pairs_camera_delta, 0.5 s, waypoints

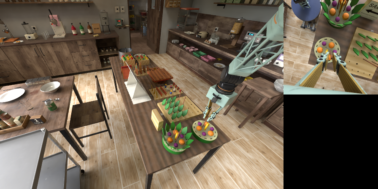R 468 158 815, 0 76 65, -47 -57 67, 17. Base. Camera 788, 0 -77 -64

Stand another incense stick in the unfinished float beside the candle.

position x=-6 y=-51 z=-19 rotation rx=-0.2 ry=+0.4 rz=+0.2 | base forward=+0 left=+0 turn_left=+0.0
